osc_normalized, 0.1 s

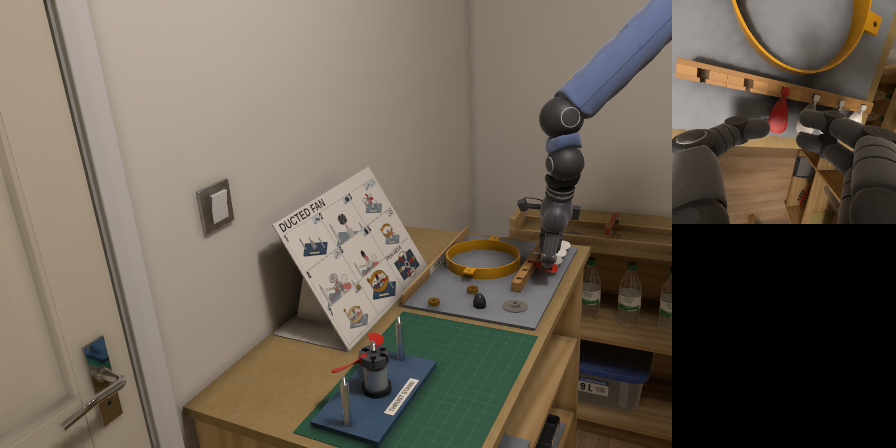R 536 -638 51, 15 -25 -96, 4 -96 26, 32, tips 0 -28 158, 15 26 160, -15 26 160. Base. Camera 359 820 705, 42 -84 -35, -91 -41 -10

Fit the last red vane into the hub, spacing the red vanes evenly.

[0.000, 0.000, 0.000, 0.000, 0.000, 0.000, 0.58, 0.000, 0.000, 0.000, 0.000, 0.000, 0.000, 0.000, 0.000, 0.000, 0.000, 0.000, 0.000]
